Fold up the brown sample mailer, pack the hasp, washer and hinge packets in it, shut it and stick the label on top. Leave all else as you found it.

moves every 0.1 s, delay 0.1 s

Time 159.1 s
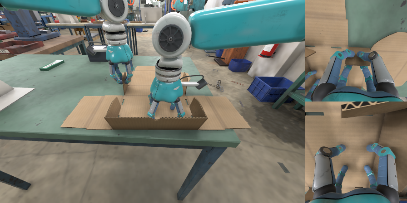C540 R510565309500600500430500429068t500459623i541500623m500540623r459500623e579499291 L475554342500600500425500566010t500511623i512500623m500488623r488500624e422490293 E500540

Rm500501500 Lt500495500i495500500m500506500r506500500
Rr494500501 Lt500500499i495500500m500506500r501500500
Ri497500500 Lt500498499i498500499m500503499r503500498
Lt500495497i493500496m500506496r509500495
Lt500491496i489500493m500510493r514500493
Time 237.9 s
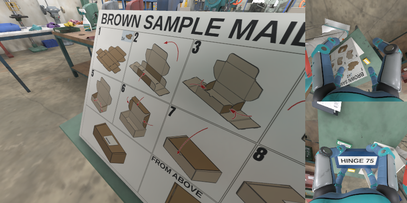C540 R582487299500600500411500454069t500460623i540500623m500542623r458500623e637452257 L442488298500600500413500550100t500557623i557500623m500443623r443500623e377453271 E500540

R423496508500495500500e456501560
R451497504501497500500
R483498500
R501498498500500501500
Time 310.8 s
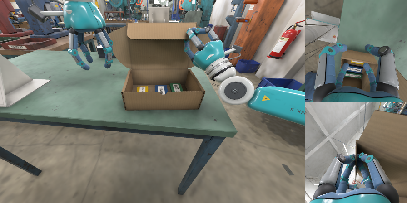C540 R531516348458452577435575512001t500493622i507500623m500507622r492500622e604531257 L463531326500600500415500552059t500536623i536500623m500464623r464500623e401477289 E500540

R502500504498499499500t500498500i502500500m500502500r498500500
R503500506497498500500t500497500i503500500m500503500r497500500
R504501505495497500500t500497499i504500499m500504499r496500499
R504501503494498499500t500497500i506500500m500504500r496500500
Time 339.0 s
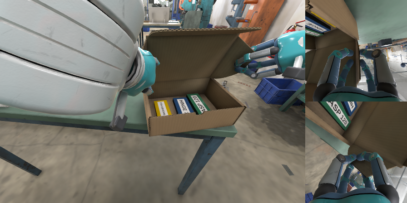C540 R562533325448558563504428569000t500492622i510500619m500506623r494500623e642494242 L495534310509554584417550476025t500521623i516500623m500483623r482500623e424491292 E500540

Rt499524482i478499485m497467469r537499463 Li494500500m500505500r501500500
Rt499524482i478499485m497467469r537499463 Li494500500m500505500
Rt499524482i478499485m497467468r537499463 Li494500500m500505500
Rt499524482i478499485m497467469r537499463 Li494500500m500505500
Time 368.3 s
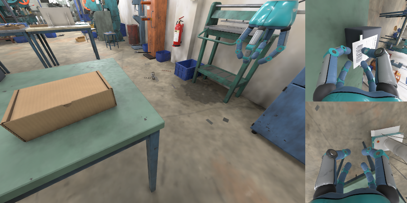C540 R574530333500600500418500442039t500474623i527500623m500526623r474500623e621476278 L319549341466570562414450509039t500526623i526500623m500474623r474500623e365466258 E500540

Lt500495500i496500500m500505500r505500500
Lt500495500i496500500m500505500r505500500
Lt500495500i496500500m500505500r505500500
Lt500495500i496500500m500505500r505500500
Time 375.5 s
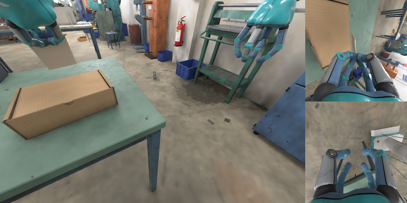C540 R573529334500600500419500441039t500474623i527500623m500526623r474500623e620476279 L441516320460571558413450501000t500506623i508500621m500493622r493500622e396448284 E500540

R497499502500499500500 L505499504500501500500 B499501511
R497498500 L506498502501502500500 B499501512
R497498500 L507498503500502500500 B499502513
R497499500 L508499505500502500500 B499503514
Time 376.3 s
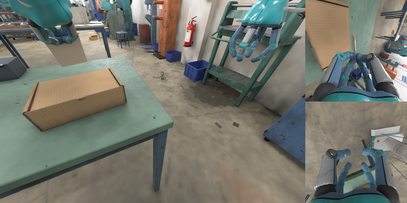C540 R570529335500600500420500440039t500474623i527500623m500526623r474500623e617476281 L448516325464571561414450507000t500506623i508500621m500493622r493500622e401448287 E500540

R496498501500499500500 L511498506501503500500 B499506520
R496499501 L512499508500504500500 B498507520
R498499499 L514499507500504500500 B497507521
R497498499 L515498506500504500500 B497508522
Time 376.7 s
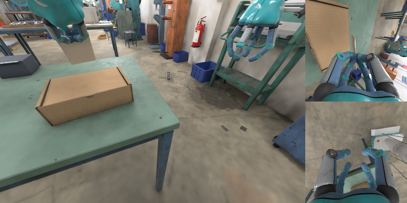C540 R568529336500600500421500439039t500474623i527500623m500526623r474500623e616477282 L453516328467571563414450511000t500506623i508500621m500493622r493500622e405448288 E500540

R496499500 L515498506500504500500 B496509523
R495499501 L515499508500504499500 B495510523
R496499500 L516499507501504499500 B495511526
R495498499500499500500 L515498506501504500500 B495512527
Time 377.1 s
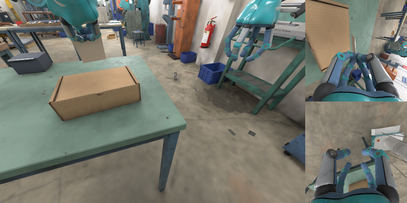C540 R566529336500600500421500439039t500474623i527500623m500526623r474500623e615477283 L460516332471571565415450516000t500506623i508500621m500493622r493500622e409449290 E500540

R496498500 L516498507500505500500 B495513526
R497498500 L518498507500505500500 B495514527
R497498499 L519498506500505500500 B494515527
R497499499 L519498506500505500500 B494516526
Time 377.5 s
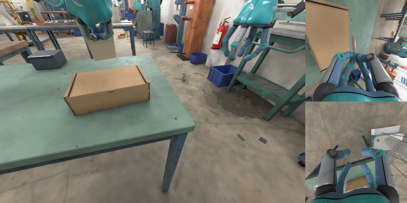C540 R565529336500600499421500439039t500474623i527500623m500526623r474500623e614477283 L468516335475571566416450522000t500506623i508500621m500493622r493500622e414450291 E500540

R497498499 L519498505501505500500 B494517529
R495498500501499500500 L517499505501505500500 B494518528
R496499500 L518499505500505500500 B494519530
R497499499 L519498504500505500500 B494521530
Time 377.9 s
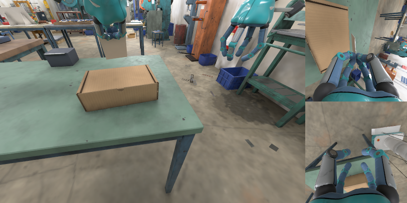C540 R563529337500600500422500438039t500474623i527500623m500526623r474500623e613477284 L476516338480570568418450528000t500506623i508500621m500493622r493500622e419451293 E500540

R497499499 L519498504500505500500e515499502 B495522529
R498498499 L520498504500505500500 B495523529
R498498499 L519499504500505500500 B495524526
R500499498500501500500 L521499502500505500500 B495525528
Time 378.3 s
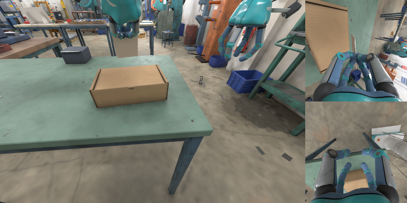C540 R562529337500600500422500438039t500474623i527500623m500526623r474500623e612477284 L485516340485571569421450534000t500506623i508500621m500493622r493500622e425451293 E500540

R498498498 L519498501500505500500 B495526528
R498498499500500500500 L518499502500505500500 B495527527
R497499499 L518499502500504500500 B496528529
R496499499 L517498501501504499500 B496529529
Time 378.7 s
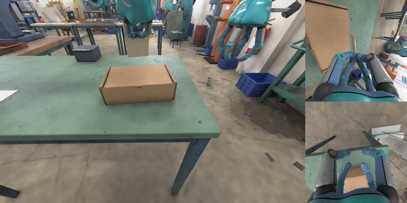C540 R562529337500600500421500438039t500474623i527500623m500526623r474500623e611477285 L493516341490571570423450540000t500506623i508500621m500493622r493500622e430452294 E500540

L516498501501504499500 B497530525
R501498498 L518498500500504500500 B497531527
R499498498 L517498500500504500500 B498532523
R502499497500501500500 L518499499500505500500 B498532524
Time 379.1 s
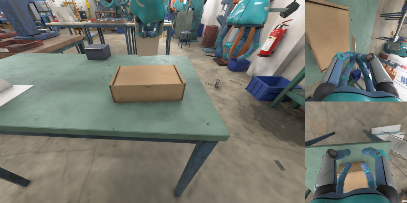C540 R561529336500600500421500438039t500474623i527500623m500526623r474500623e611477285 L500516342495571571426450544000t500506623i508500621m500493622r493500622e435454295 E500540

R499499498 L515498499500504500500 B499533522
R500498498 L514498499500503500500 B500534523
L513498499500503500500 B500535520
R502499498500501500500 L514499499500504500500 B500536516
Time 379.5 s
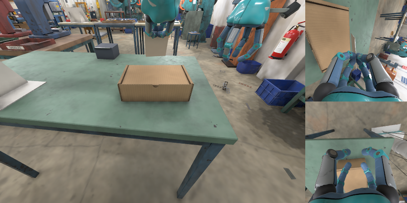C540 R561529336500600500421500439039t500474623i527500623m500526623r474500623e612477284 L507516342498571571428450548000t500506623i508500621m500493622r493500622e440454294 E500540

R503499496 L515498497501504500500 B501536519
R500498498 L510498498 B502536520
R499498499 L507499500500502500500 B502537515
R502499498 L510499499500503500500 B502538513
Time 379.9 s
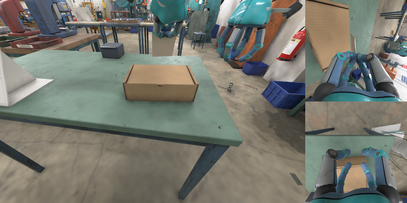C540 R561529335500600500420500440039t500474623i527500623m500526623r474500623e612477284 L512516342501571571430450551000t500506623i508500621m500493622r493500622e443455294 E500540

R503498496500501500500 L511498496 B503538514
L507498497500501500500 B504538514
R500499499 L504498500500501500500 B505539510
R503499497500501500500 L507499499500502500500
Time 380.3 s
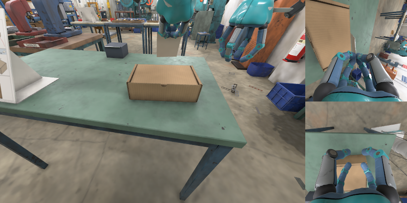C540 R562529335500600500420500440039t500474623i527500623m500526623r474500623e613477284 L515516341503571571432450553000t500506623i508500621m500493622r493500622e445455294 E500540

R507498495 L509498497500503500500 B505540500
R508498494500502500500 L509498497
R505499496 L506498498500501500500
R503499498500501500500 L503499499
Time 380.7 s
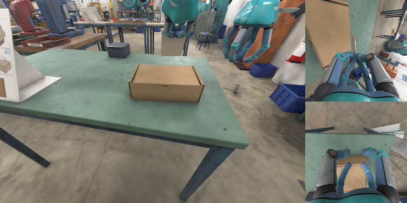C540 R564529333501600500419500442039t500474623i527500623m500526623r474500623e615477283 L519516341505571571433450555000t500506623i508500621m500493622r493500622e447456294 E500540

hold
hold
hold
hold
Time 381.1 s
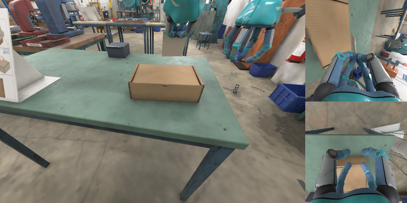C540 R565529333500600500418500442039t500474623i527500623m500526623r474500623e615477282 L519516341505571571433450555000t500506623i508500621m500493622r493500622e447456294 E500540

R499499499 L499499500
R499499500 L499499500
hold
R498498502 L500500499 B500500500
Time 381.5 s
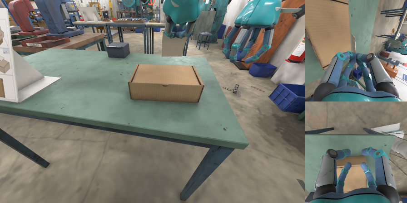C540 R565529333501600500418500442039t500474623i527500623m500526623r474500623e615477282 L519516341505571571433450555000t500506623i508500621m500493622r493500622e447456294 E500540

R487498516500497500500 L500506501
R472497532500493500500 L497512503500499500500m500511494r511500494
R474499542500494500500 L503517503500500500500m500510494r510500495
R478501540500495500500 L505519503
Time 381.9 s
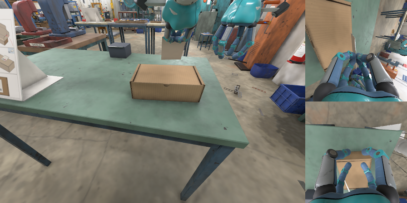C540 R557529345500600499422500437039t500474623i527500623m500526623r474500623e602477289 L519521342505571570433450555000t500506623i508500621m500493622r493500622e448460293 E500540

R485498522501496500500 L502515497
R490496506 L497514496
R495498502 L496514500r510500494
R498500502 L498513501
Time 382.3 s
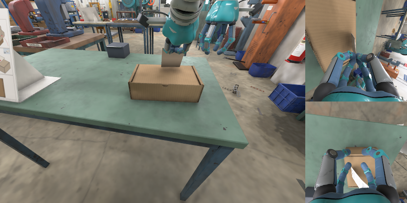C540 R552529352500600500424500434039t500474623i527500623m500526623r474500623e593477293 L519528342505571571433450555000t500506623i508500621m500493622r493500622e449464294 E500540

R499499500 L499512498
L499509495
L500508494
L500508493
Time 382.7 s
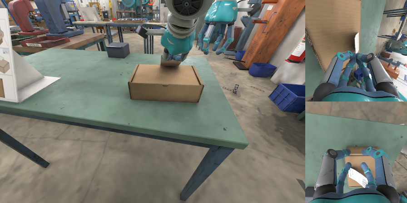C540 R551529352500600500424500435039t500474623i527500623m500526623r474500623e592477293 L519533341505570571433450555000t500506623i508500621m500493622r493500622e449467294 E500540

L499508493
L499506493
L500506493
L500507494
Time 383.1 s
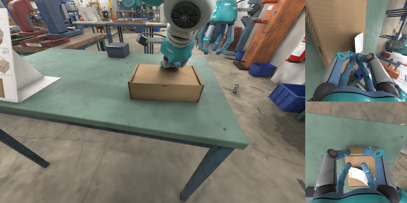C540 R551529352500600500424500435039t500474623i527500623m500526623r474500623e593477293 L518537339505570571433450555000t500506623i508500621m500493622r493500622e449469294 E500540

L499507495
L499506495
L500506495
R497499499 L500506496
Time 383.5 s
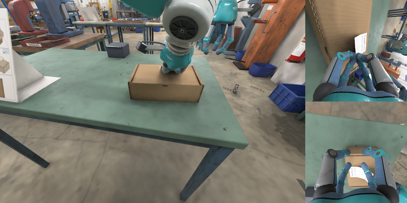C540 R551529352500600500424500435039t500474623i527500623m500526623r474500623e593477293 L518540337505571571433450555000t500506623i508500621m500493622r493500622e450472294 E500540

R485502500 L500505497
R470505502 L500505497
R460509502501499500500 L499505497e503500499
R456513502 L499504498e503500499
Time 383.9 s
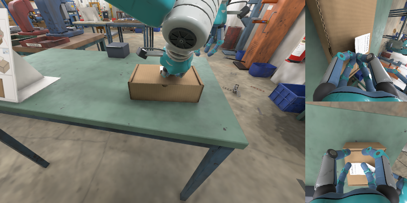C540 R540532353500600500425500434039t500474623i527500623m500526623r474500623e583479295 L518544336505571571433450555000t500506623i508500621m500493622r493500622e450473294 E500540

R451519502 L500501498r511500494e501503500
R448524501 Lr510500494e500502500
R465522500 L500499499
R485515500
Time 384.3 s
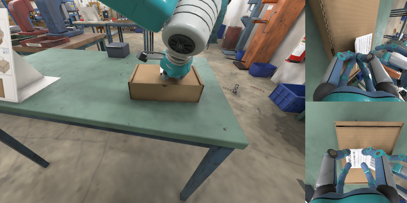C540 R521542354500600500425500434039t500474623i527500623m500526623r474500623e563482295 L518545336505570571433450555000t500506623i508500621m500493622r493500622e451474293 E500540

R496514499500500500500 Lr511500494
R496512499 Lr510500495
R496511499 L499498499
R498510498
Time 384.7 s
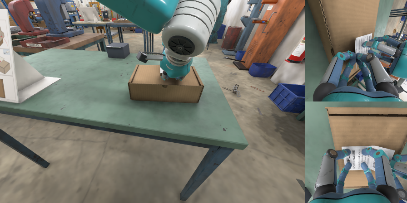C540 R519547355500600501425500434039t500474623i527500623m500526623r476500622e558485294 L518545336505571571433450555000t500506623i508500621m500493622r493500622e451474294 E500540

R499511498 L500498499t500492495i493500496m500512492r512500493
R499512498r497500502 Lt500491495i491500495m500514491r513500492
Rt500499501 Lt500490494i490500494m500515490r515500491
Rt500501500i496500499m500497500r501500500
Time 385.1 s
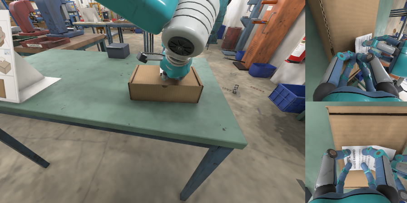C540 R519547355500600501425501434038t500474622i527500623m500526622r476500622e557485294 L518545336505570571433450555000t500506623i508500621m500493622r493500622e451474294 E500540

Rt500505499i491500497m500492498r506500498
Rt500508497i486500495m500487496r511500496
Lt500492495i493500496m500511493r511500493
Rt500506499i493500498m500493498r507500498 Lt500497499i497500499m500504498r504500498
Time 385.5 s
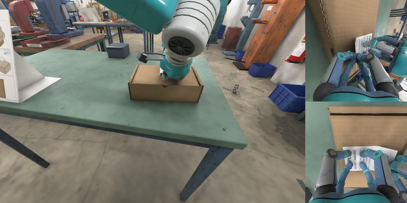C540 R520547356501600502425502434025t500478620i516500619m500516619r484500619e557485294 L518545336505570571433450555000t500506623i508500621m500493622r493500622e451474294 E500540

Rt500502501i500500501m500499500r500500501 Lt500501500i501500500m500499500r499500500
Rt500499502i504500502m500504502r496500502 Lt500502500i502500500m500498500r498500500
Rt500497503i506500503m500506503r494500503 Lt500503500i503500500m500496500r497500500
Rt500496503i507500503m500507503r492500503 Lt500504500i504500500m500495500r496500500
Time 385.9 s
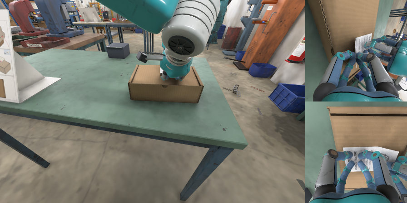C540 R519547356501600502425502434022t500480619i516500620m500515619r485500619e557485294 L518545336505570571433450555004t500509623i510500621m500491622r491500623e451474294 E500540

Rt500496503i507500503m500508503r492500503 Lt500511500i512500501m500488500r490500500
Rt500496503i507500502m500508503r492500503 Li515500501m500486500
Li511500501m500485501
Ri506500502m500507503r493500503 Li503500501m500486502r496500501
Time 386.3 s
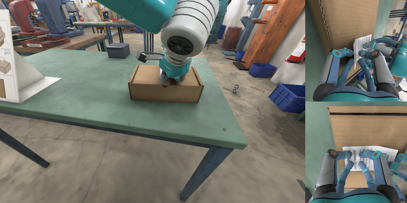C540 R519547356501600502425502434026t500479620i520500621m500518620r482500620e557485294 L517545336504570571433449554021t500519623i522500622m500484621r483500622e450474294 E500540

Rt500496503 Li498500501m500487502
L504498498
Ri504500502 Lm500489503r499500500
hold
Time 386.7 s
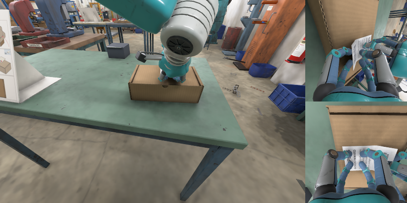C540 R519547356501600502425502434027t500478621i521500621m500519621r481500620e557485294 L517545336504570571433449554026t500519623i521500623m500480621r481500623e450474294 E500540

Rm500506502r494500502 L504498499i499500500m500490503
L501498500m500500501
Rr494500502 Lm500507500
Lm500508499
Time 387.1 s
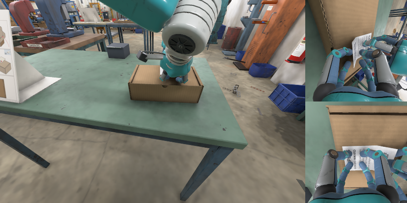C540 R519547356501600502425502434028t500478621i521500621m500520621r480500621e557485294 L518544336505570571433450555032t500519623i520500623m500474624r480500623e451474294 E500540

Ri504500501 Lt500502500i501500500m500505499r499500500
L500499500
L500499499
L499499497r499500500
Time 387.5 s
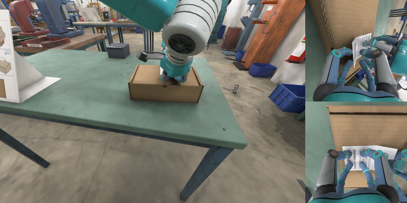C540 R519547356501600502425502434029t500478621i522500621m500520621r480500621e557485294 L518544335505570571433450555029t500521623i521500623m500479623r479500623e451474294 E500540

L499500495
L499500493
L499500491t500501500i502500500m500499500r498500500
L499499490
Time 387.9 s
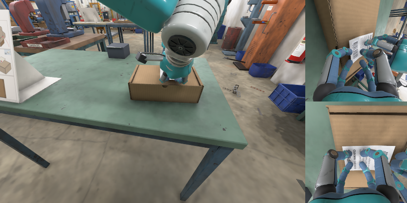C540 R519547356501600502425502434029t500478621i522500621m500520621r480500621e557485294 L518544332505570571433450555030t500522623i521500623m500479623r479500623e450473294 E500540

L499499488i501500500r499500500
L499499486
L499499485
L499499484
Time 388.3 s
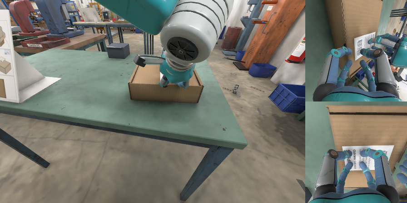C540 R519547356501600502425502434029t500478621i522500621m500520621r480500621e557485294 L517544326505570571433450555031t500522623i522500623m500478623r478500623e450473294 E500540

L499498484
L500498483
L499498484
L499499490
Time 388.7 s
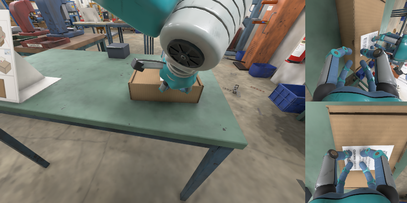C540 R519547356501600502425502434029t500478621i522500621m500520621r480500621e557485294 L517543318505570571433450555031t500522623i522500623m500478623r478500623e450473294 E500540

hold
hold
hold
hold
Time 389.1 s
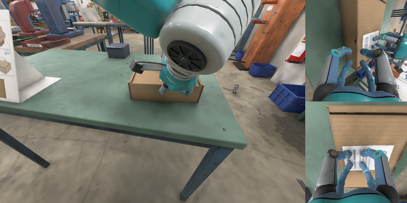C540 R519547356501600502425502434029t500478621i522500621m500520621r480500621e557485294 L517543318505570571433449555031t500522623i522500623m500478623r478500623e450473294 E500540

hold
L500500501
hold
L500500501
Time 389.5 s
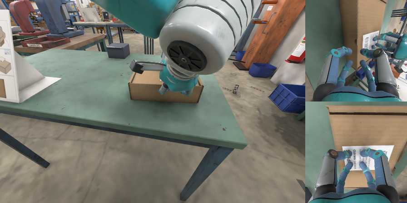C540 R519547356501600502425502434029t500478621i522500621m500520621r480500621e557485294 L517543318505570571433450555031t500522623i522500623m500478623r478500623e451473294 E500540

hold
hold
R499509497 L500513500
R499508497 L499526499
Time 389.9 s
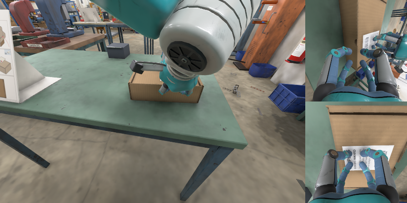C540 R519547356501600502425502434029t500478621i523500621m500520621r480500621e557485294 L517546318505570571433449555031t500522623i522500623m500478623r478500623e451475294 E500540

R499507498 L499528499e506517497
R500505498498501501500 L499523499
R500504498 L499516500
R500503498 L500510500
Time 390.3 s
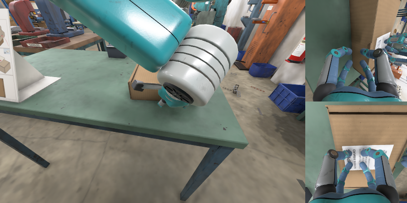C540 R519546355500600501424501435031t500478621i524500622m500522622r478500621e557485294 L517555317505570571433450555031t500522623i522500623m500478623r478500623e453480293 E500540

Ri501500501 L500505502
Rm500503501 L500501505
L500499509
R500503497 L501499510
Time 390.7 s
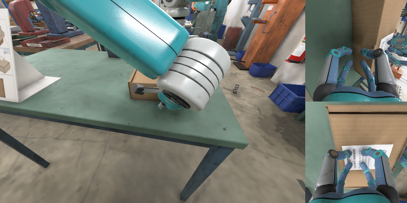C540 R519546355500600501424501435033t500477622i525500623m500524622r478500621e557485294 L517557319505570571433450555031t500522623i522500623m500478623r478500623e453481292 E500540

R499503490 L501499507
R499503482
R500504478
R500504479e521504501
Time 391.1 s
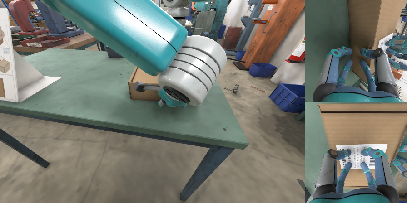C540 R518546350500600501424501435037t500475623i525500623m500525623r475500622e565486295 L517557321505571571433450555031t500522623i522500623m500478623r478500623e453481292 E500540

R499503480499500500500 Lt500501501r499500500
R499503481
R499503484 Lt500502501
R500503486 L500499501
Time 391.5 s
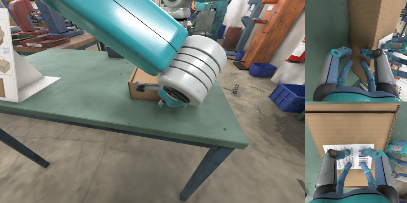C540 R518546343501600501424501435037t500475623i524500622m500525623r475500622e572487295 L517557321505570571433450555030t500521623i522500623m500478623r478500623e453481292 E500540

R500503488
R500503489
R500503492 Lt500503501
R501504494
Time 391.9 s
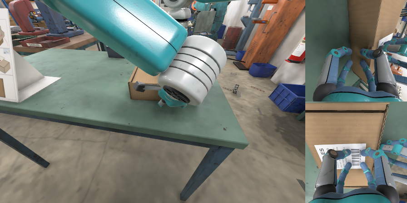C540 R518546339501600501424501435036t500474623i524500622m500524622r475500622e574487295 L517557321505570571433450555030t500521623i522500623m500478623r478500623e453481292 E500540

R501504496
R501505497
R501506497 Lt500504501r499500501
R501505497 L498497498
